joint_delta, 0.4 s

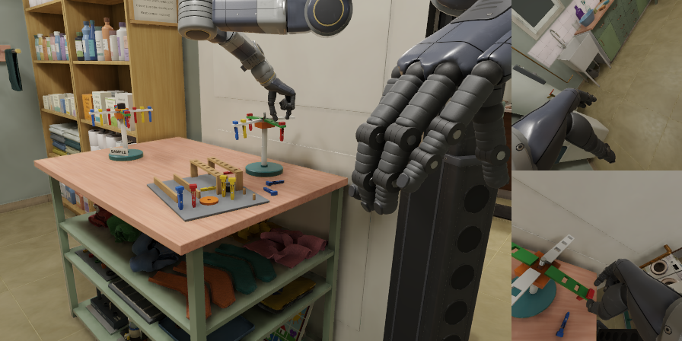R joints 25 88 107 101 -120 -46 61, 55 -582 1030, -6 -3 -100, -98 -21 6, 17, tips 15 24 124, 15 70 126, 6 43 72, -10 42 64, -21 39 58. L joints -60 -55 117 128 77 -93 -6, 284 405 1130, 0 0 -100, -100 0 0, 96, tips 15 12 123, 21 -106 124, 4 -106 125, -13 -107 122, -28 -104 102. Torso joints 699. Base. Camera 486 626 1215, -26 -92 -28, -96 27 0

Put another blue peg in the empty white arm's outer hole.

R370527555645594599511499t500500500i500499500m500500502r500498502l500500500 L500502498499498501499500 T501 B500500500
